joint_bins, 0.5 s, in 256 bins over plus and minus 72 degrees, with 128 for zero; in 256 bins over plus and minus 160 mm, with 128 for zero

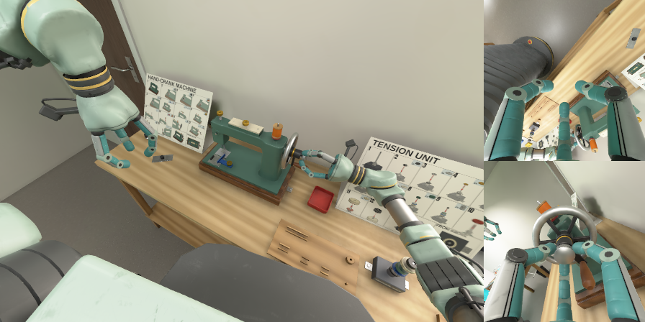R joints 44 23 -44 59 -64 70 -134, 605 -33 214, 17 98 0, 33 -6 -94, 29, tips 0 -23 146, 21 11 146, -18 11 146. L joints 140 74 -115 132 -107 123 74, 305 349 398, -1 0 -100, 50 86 -1, 40, tips 0 28 146, 24 -14 147, -24 -14 146. Torso joints 466. Base. Head 19 48. Camera 100 27 700, 63 22 -74, 32 -95 0

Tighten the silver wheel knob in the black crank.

131 130 120 127 138 126 196 55 128 120 131 137 133 132 118 133 132 128 128 128 128 128 128 128 71 128 128 128 128 128 128 128 128 128 128 128 128 128 128 128
